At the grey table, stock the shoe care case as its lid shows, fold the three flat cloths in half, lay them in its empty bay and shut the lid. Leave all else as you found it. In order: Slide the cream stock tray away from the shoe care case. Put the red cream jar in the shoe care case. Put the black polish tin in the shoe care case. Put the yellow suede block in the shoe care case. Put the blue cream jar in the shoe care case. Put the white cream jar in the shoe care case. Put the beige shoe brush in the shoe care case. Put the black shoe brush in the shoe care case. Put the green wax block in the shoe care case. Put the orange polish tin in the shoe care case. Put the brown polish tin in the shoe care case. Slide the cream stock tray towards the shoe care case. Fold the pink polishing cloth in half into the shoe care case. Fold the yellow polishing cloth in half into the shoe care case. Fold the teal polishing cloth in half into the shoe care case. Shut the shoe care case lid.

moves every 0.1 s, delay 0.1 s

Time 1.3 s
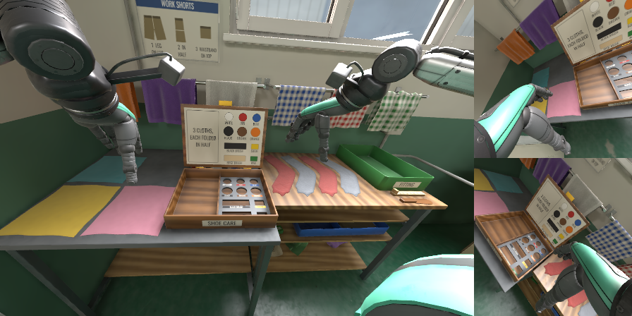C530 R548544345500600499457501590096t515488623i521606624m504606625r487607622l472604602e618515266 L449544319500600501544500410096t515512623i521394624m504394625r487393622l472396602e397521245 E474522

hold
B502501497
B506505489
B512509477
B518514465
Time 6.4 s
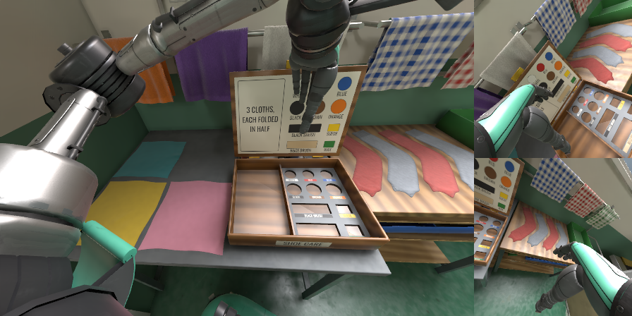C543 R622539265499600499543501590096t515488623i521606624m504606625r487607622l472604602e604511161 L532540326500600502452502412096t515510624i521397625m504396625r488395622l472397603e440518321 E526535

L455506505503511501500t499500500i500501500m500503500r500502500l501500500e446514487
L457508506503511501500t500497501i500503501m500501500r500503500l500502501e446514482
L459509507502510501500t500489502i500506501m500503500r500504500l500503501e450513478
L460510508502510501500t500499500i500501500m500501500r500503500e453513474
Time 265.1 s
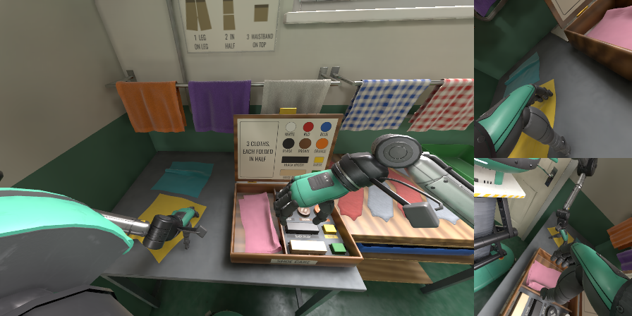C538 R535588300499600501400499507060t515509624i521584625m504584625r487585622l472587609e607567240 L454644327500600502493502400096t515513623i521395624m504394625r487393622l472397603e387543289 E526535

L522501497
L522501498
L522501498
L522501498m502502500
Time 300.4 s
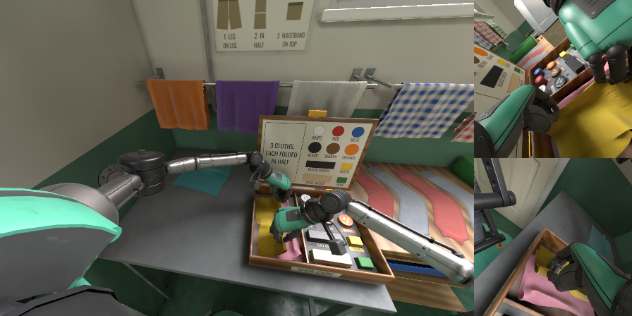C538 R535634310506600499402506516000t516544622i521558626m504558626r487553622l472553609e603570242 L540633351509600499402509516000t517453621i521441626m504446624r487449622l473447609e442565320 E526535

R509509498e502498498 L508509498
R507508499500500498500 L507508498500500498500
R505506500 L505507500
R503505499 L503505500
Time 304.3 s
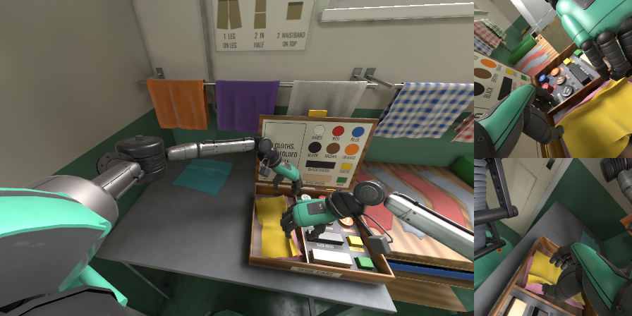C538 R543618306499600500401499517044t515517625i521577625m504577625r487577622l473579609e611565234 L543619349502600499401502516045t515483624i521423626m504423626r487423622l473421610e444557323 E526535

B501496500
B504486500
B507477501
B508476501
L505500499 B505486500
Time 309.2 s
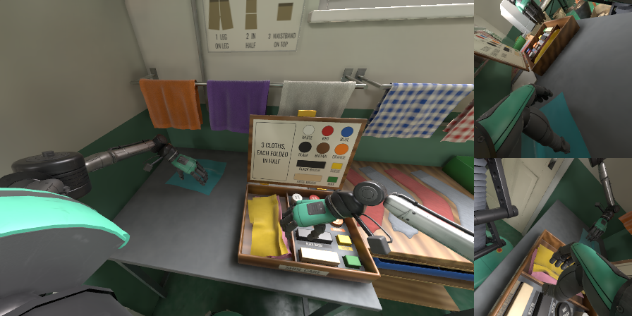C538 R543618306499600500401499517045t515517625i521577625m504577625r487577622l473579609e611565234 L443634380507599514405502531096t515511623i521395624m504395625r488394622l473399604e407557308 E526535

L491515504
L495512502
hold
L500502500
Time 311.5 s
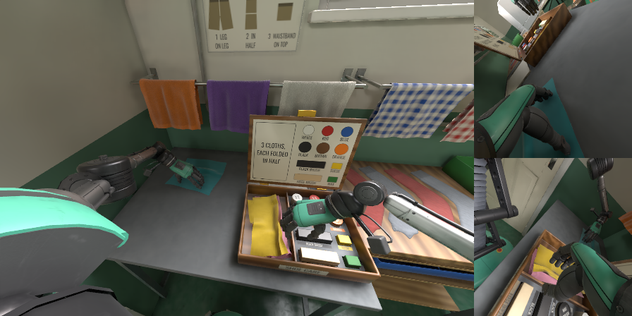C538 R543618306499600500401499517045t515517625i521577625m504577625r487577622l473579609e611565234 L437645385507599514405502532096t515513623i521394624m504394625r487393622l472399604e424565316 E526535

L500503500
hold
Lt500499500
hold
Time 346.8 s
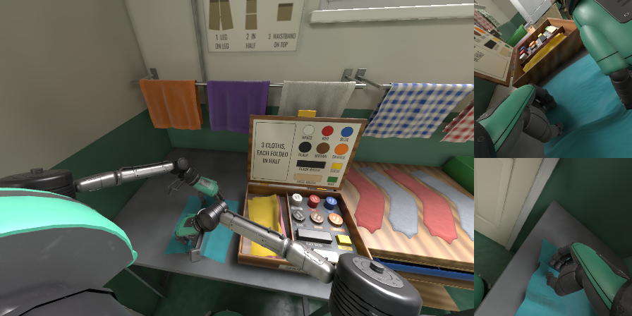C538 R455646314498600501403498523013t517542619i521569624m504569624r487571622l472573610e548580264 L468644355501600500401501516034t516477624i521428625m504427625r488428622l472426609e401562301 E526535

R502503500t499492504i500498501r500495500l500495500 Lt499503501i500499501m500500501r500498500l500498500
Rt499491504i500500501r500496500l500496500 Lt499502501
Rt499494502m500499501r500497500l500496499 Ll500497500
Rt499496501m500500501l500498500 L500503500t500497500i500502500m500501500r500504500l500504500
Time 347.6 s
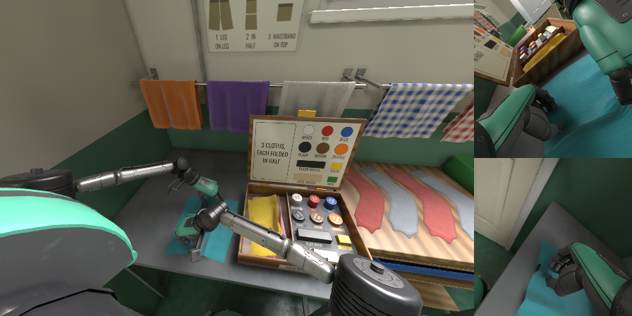C538 R455646314498600501403498524017t515534623i521566625m504566625r487565622l472567609e548580264 L468645355501600500401501516022t515470623i521435624m504431625r488433622l472431609e401562301 E526535

R500500500500500500500t500487502i500505501m500505501 L500500500t499513503
Rt500487502i500505501 Lt499512502i500496501m500497501
Rt500488501m500503500 Lt500511502
Rt500490501i500500499m500500499 Lt500511502m500499500
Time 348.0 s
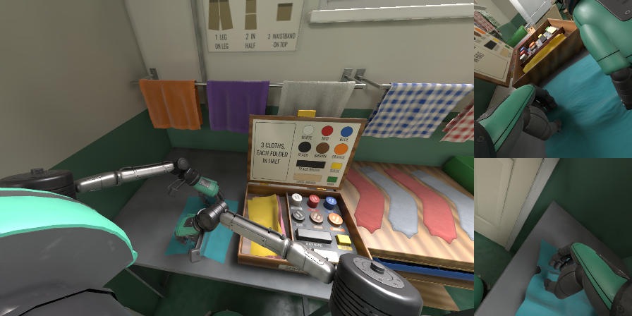C538 R455646314498600501403497523030t515526624i521570626m504571626r487570622l472572609e548580264 L469644354502600500401502516025t515471623i521430625m504431625r488430622l472428609e401562301 E526535

Rm500499500 Lt499511502
Ri500499500 Lt499511501
Rm500499500 L498502501t499511501
Rt500495501
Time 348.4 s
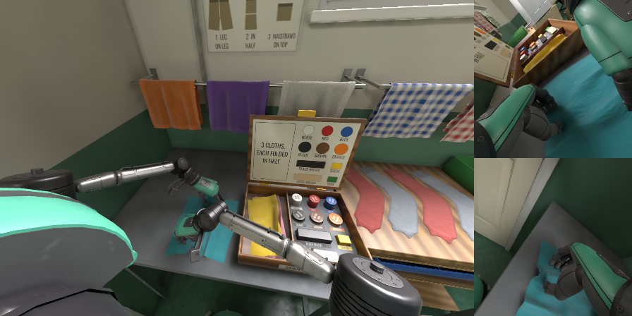C538 R455646314498600501403498523034t515522624i521570625m504571626r487570622l472572609e548580264 L469644354502600500401502516030t515475624i521430625m504430625r488429622l472428609e401562301 E526535

Lt500509501i500501500
Rt501496501
Rt501493501i500503500m500503500r500503500l500504500 Lt499512501i500497500m500497500r500497500l500497500
R501502501 Li500497500
Lt499512501
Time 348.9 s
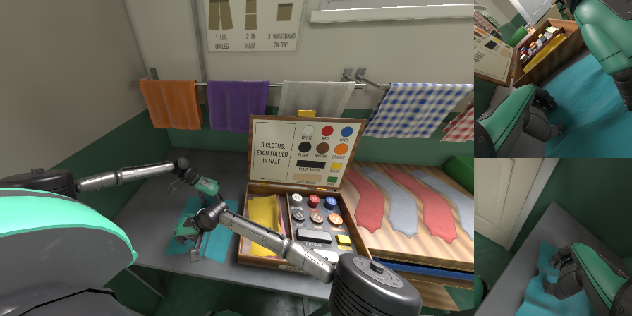C538 R455645314498600501403498523035t515521625i521571626m504571625r487572622l472574610e548580264 L469644355502600500401502516034t515478624i521429625m504428625r487428622l472426609e401562301 E526535

Rt500493500
Rt500491500i500502500m500502500r500502500l501502500 Lt500513500i500497500m500497500r500497500l500497500
Rt500489500i500503500m500503500r500503500l501503500 Lt500513500
L498502500t500513500i500497500l500497500
Rt500490500
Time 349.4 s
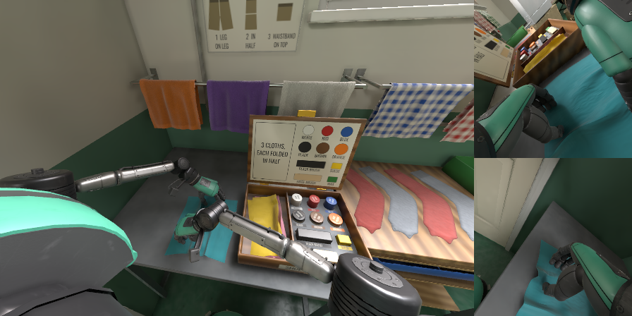C538 R455645314498600501403498523041t515519624i521575626m504574625r487575622l473577610e547580264 L469644355502600500401502516043t515483625i521425625m504425625r487425622l472423609e401562301 E526535

Rt501489500i500502500m500503500r500503500l500502500 Lt499511499i500496500m500497500r500496500l500496500
Rt501489500i500503500m500504500r500504500l500503500 Li500497500
R502502500t501490500m500503500
Lt499506500
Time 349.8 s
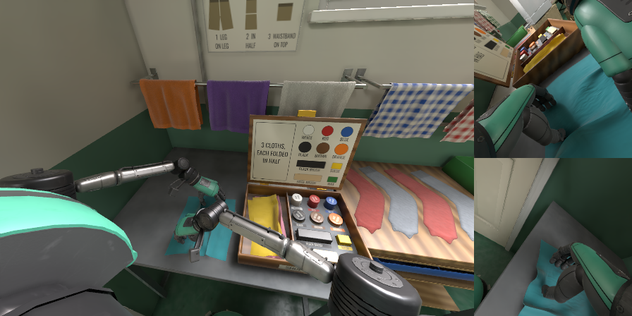C538 R455646314498600501403498523049t515514624i521577626m504578625r487578622l473580610e547580264 L469644354502600500401502516053t515490624i521422625m504422625r487421622l472419609e401562301 E526535

Rt501490499i500504500m500503500r500503500l500504500 L498502501t499507500i500496500m500496500r500497500l501497500
R501503500t501490499r500503500
Li500497500
R501502500t502492500 Lt498506500l500499500
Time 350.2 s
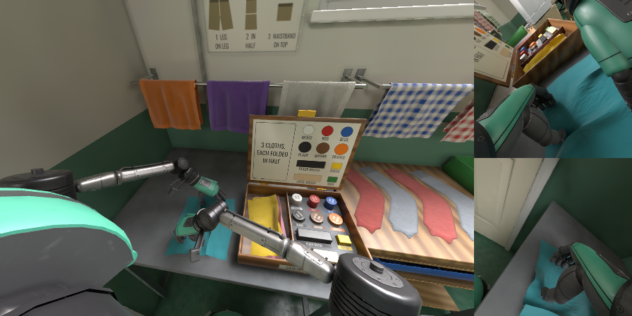C538 R455646314498600501403498523056t514510624i521581626m504581625r487582622l473584610e547580264 L469644355502600500401502516057t516491624i521419626m504419625r487418622l473416609e401562301 E526535

Rt502489500i500503500m500504500r500504500l500503500 Lt498509499i500497500m500497500r500496500l500497500
hold
Rt502491500
hold
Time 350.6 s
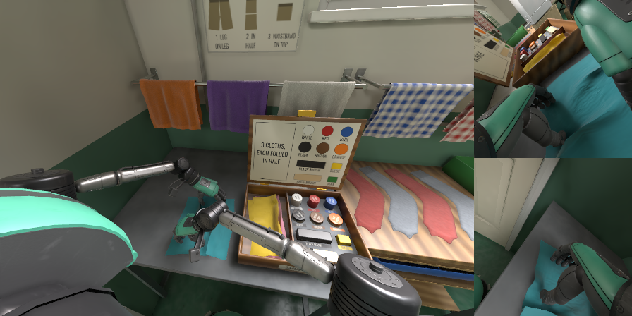C538 R455646314498600501403498523064t514506624i521584626m504585625r487586622l473588610e547580264 L469644355501600500401501516063t515494624i521415626m504415625r487414622l473413609e401562301 E526535

Rt501505501i500497500m500497500r500495500l500495500 Lt499505500
R502503500t501517500i500492499m500495499r500494500l500494500
Rt501501501i500500499m500499500r500499500l500500499 Lt499504500
Rt501501500i500504500m500502500r500504500l500504499 L499502500500500500500t499503500
R499502500l500505500 Lt499502500
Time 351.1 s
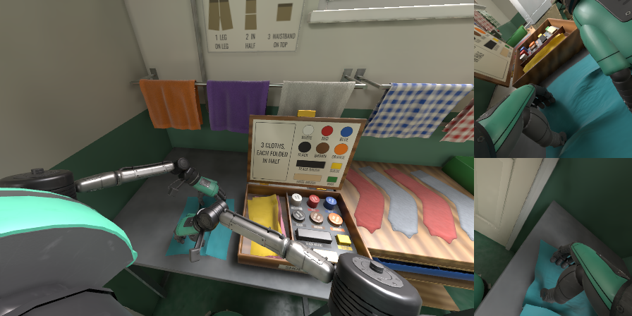C538 R455646314498600501403498523057t515509625i521579625m504582625r487581622l473583610e547580264 L468644355501600500401501516065t515495624i521415625m504415625r487414622l473413609e401562301 E526535

Rm500502500 Lt499501500
Lt500493501i500504500m500502500r500505500l500505500
Rt501501500 Lt501484500i500508500m500505500r500507500l500506500
Lt501481499i500509499m500506499l500506500
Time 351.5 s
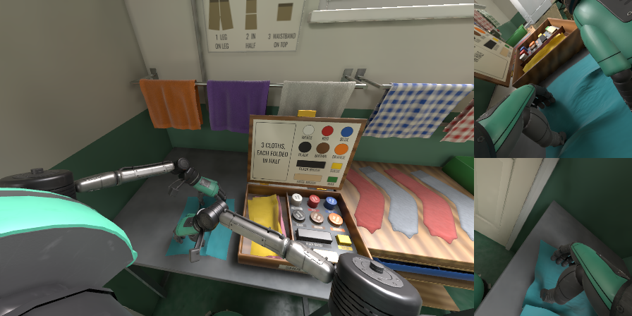C538 R455646314498600501403498523063t514507624i521585626m504585625r487586622l472588609e548580264 L469644354501600500401501516064t514494624i521416626m504415625r487415622l473414609e401562301 E526535

R500501500 L500501500t501487499i500505499m500504499r500505500l500504500
R500498501t502502500 L502499500t500503500i500493500m500496500r500494500l500494500
R499494501 L502495500t500510501
R499493500 L502493500t500511500
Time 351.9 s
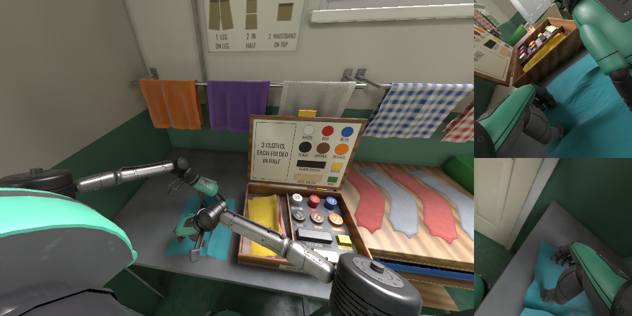C538 R455645314498600501403498523063t515508624i521585626m504585625r487586622l472588610e548580264 L468644354501600500401501516047t515483624i521422625m504420625r487421622l473419610e401561301 E526535

R500495499t499500500 Lt500504500
L500498499
Lt500499500
Lt500499500
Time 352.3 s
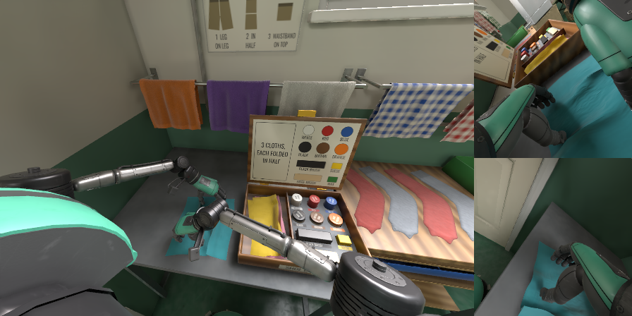C538 R455644314498600501403498524062t515509624i521585626m504585625r487586622l472588610e549579264 L469642354501600500401501516063t515493625i521415625m504415625r487414622l473412609e400561301 E526535

hold
R500501500
L500501500
R500502499 L500502500
R500502500 L500503500
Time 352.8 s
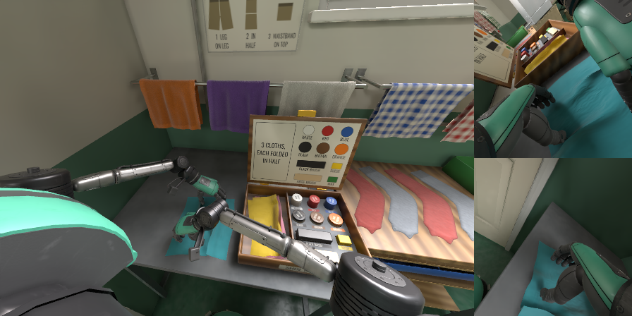C538 R455644314498600501403498523062t515509624i521585626m504585625r487586622l472588610e548579264 L469643354501600500401501516062t515492624i521415625m504415625r487414622l473412609e400561301 E526535

R500503500 L501503499
R500502500 L501502499
R500502500 L500502500
R500502500 L500502500
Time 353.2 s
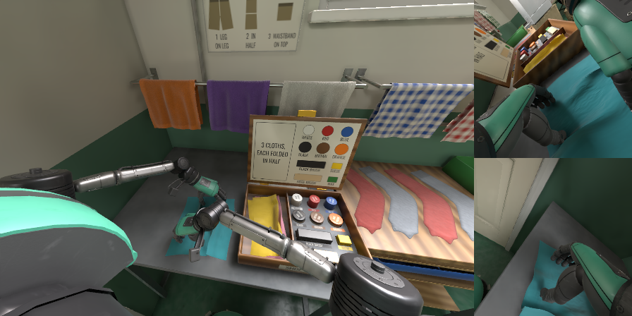C538 R455645314498600501403498523062t515509624i521585626m504585625r487586622l472588610e548580264 L469644354501600500401501516062t515492624i521415625m504415625r487414622l473412609e401561301 E526535

R500502499
R500502500 L500502500
R500502500 L500502500t500499500
Rt501500500
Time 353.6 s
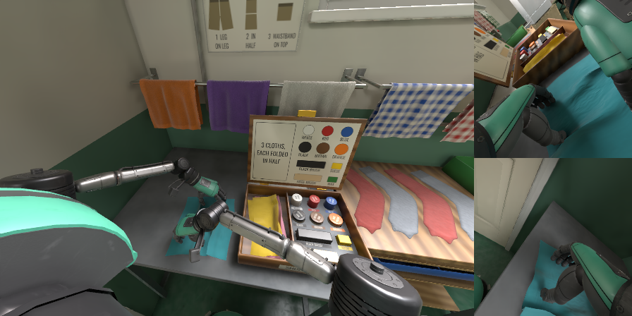C538 R455646314498600501403498523062t514508624i521585626m504585625r487586622l472588610e548580264 L469644354501600500401501516062t515493624i521415625m504415625r487414622l473412609e401562301 E526535

hold
Lt500498500
R501502500
R502502500t502500501 L499502500
R504502500 L498502501
R506502499 L495501501t500498500
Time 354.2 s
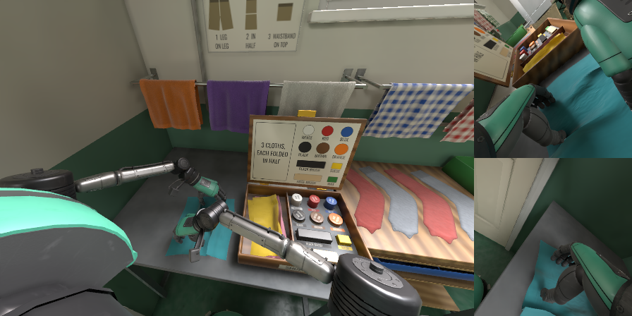C538 R455646314498600501403498523061t514509624i521585626m504585625r487586622l472588610e548580264 L469644354501600500401501516062t515492624i521415625m504415625r487414622l473412609e401562301 E526535

R508503499 L494502502
R509503499 L493502502
R510503499t502494500 L492502502t500503500
R511503499t502492500 L491502502t499505500
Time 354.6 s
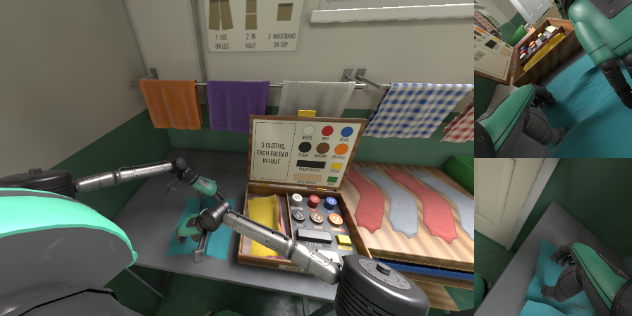C538 R458645314498600501403498523057t515514625i521585626m504585625r487586622l472588610e550580264 L467644355501600500401501516056t515486624i521415625m504415625r487414622l473412609e400562301 E526535

R511503499t501491500 L491502503t499507500
R510503499t501490500 L491502503t499509500
R510503499t501489499 L491502503t499511500
R509503499t501489499 L491502502t498512500
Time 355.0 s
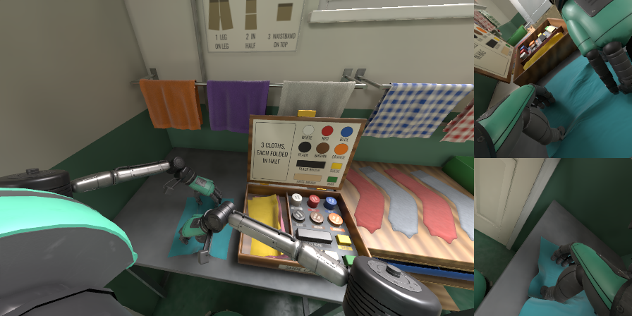C538 R461645313498600501403497523059t516512625i521585626m504585625r487586622l472588610e553581263 L464644356501600500401501516055t516485624i521415625m504415625r487414622l473412609e400561301 E526535

R507504499 L493502502t498513500
R504503499t501491500 L495503502t497513500
Rt501491500 Lt497513500
R503503500t501490500 L496502501t497514500
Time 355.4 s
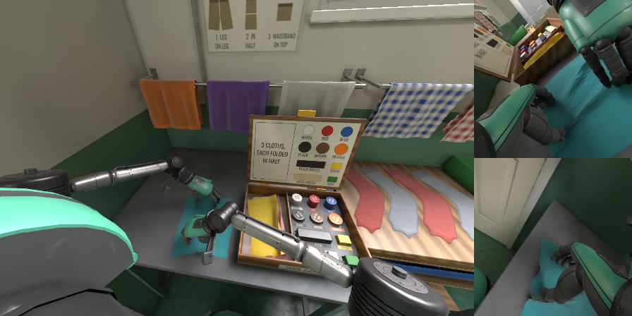C538 R463646313498600501403497523061t514509624i521585626m504585625r487586622l472588610e555581263 L463644356502600500401502516057t517487624i521415625m504415625r487414622l473412609e399561300 E526535

Lt496515500
Rt502491499
Lt497512499
Rt503492499
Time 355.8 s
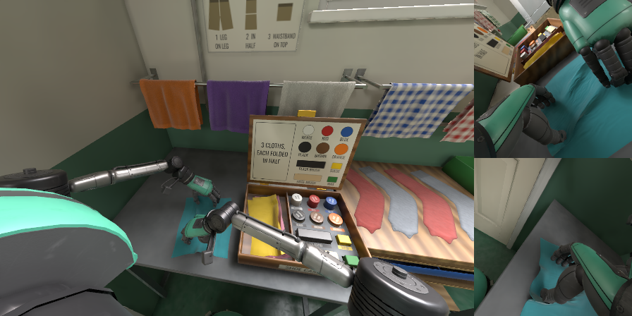C538 R463646313498600501403497523063t514508624i521585626m504585625r487586622l472588610e556581263 L462644356501600500401501516063t515493625i521415625m504415625r487414622l473412609e399561300 E526535

Rt503492500
Lt497508498
Lt497507498
Rt503492500
Rt504492500 Lt498506499
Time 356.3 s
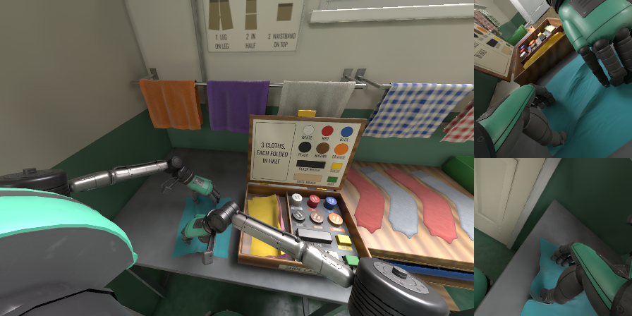C538 R463646313498600501403497523063t514508624i521585626m504585625r487586622l472588610e556581263 L462644356501600500401501516064t515495624i521415625m504415625r487414622l473412609e399561300 E526535

R501504500 L499502501t498505500
R500504500 L501502501
R497503500 L503502500500500499500t498504500
R494503500t504494500 L506502499
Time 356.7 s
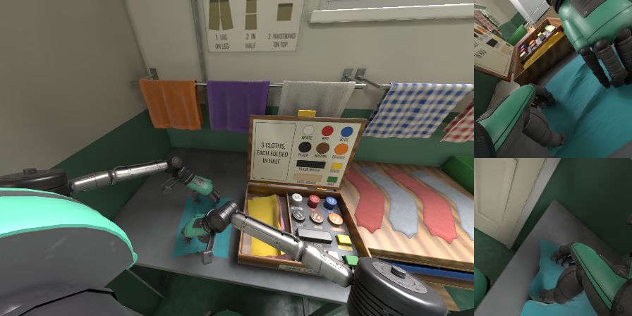C538 R462646313498600501403498523064t515507624i521585626m504585625r487586622l472588610e555581263 L462644356501600500401501516065t515495624i521415625m504415625r487414622l473413609e399561300 E526535

R493503501500500501500t504496500 L507502499t498501500
R492503501t504500500 L508501499t498498500
R491502501500501502500t504504500 L509501499500500498500t498495500
R490502500t504508501 L509501499t498494500
